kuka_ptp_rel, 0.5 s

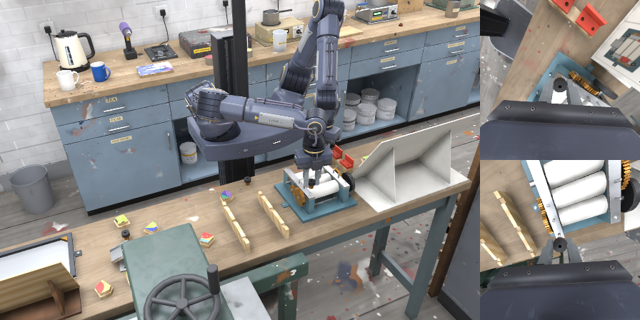R joints 1 66 52 72 -64 82 -110, 540 4 145, 0 0 -100, 22 97 0, 26. L joints -25 30 -14 119 -21 38 149, 383 140 116, 0 0 -100, 87 50 0, 24. Torso joints 584. Base. Camera 1437 -578 964, -77 29 -57, 38 92 -5

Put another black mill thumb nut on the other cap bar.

R: PTP_REL {A1 0.28, A2 -0.13, A3 -0.03, A4 0.38, A5 -0.01, A6 -0.18, A7 0.02}
R: GRIP(0.4)
L: GRIP(0.4)
